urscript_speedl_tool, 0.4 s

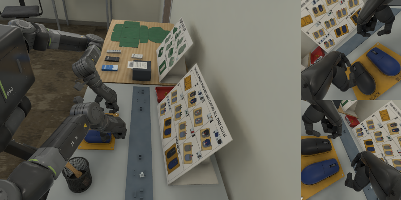R -101 630 492, -6 100 -3, 77 6 64, 11, tips 18 28 106, 18 66 108, 6 43 74, -9 40 66, -21 39 59. L -152 637 639, -9 99 -9, -99 -8 14, 11, tips 17 -28 106, 18 -65 108, 6 -43 74, -10 -40 66, -21 -39 60. Base. Camera 1493, 5 65 76, 100 -7 0

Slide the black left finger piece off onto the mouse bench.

speedl(in_tool([-0.062, 0.005, -0.020, -0.06, -0.04, -0.66]), a=5) # right
rq_move(224) # right
set_thumb([0.000, 0.000, 0.000]) # right
set_index([0.000, 0.000, 0.000]) # right
set_middle([0.000, 0.000, 0.000]) # right
set_ring([0.000, 0.000, 0.000]) # right
set_little([0.000, 0.000, 0.000]) # right
speedl(in_tool([0.020, 0.022, 0.027, -0.01, 0.02, -0.27]), a=5) # left
rq_move(226) # left
set_thumb([0.000, 0.000, 0.000]) # left
set_index([0.000, 0.000, 0.000]) # left
set_middle([0.000, 0.000, 0.000]) # left
set_ring([0.000, 0.000, 0.000]) # left
set_little([0.000, 0.000, 0.000]) # left
set_base([0.000, 0.000, 0.000])
